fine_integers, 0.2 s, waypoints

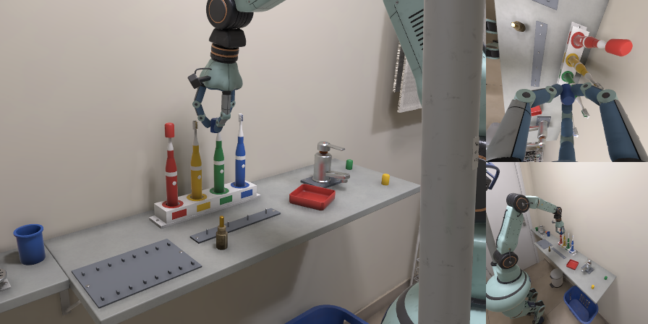R 530 77 241, 21 0 -98, 95 -26 20, 17, tips 0 -17 146, 14 8 146, -14 8 146. Base. Camera -253 635 466, 73 -60 -31, -63 -78 1
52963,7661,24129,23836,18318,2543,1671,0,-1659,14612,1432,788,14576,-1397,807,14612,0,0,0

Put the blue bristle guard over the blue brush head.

53950,3361,26725,23604,18030,3175,192,0,-835,14205,456,301,14097,-497,107,14112,-38,30,2
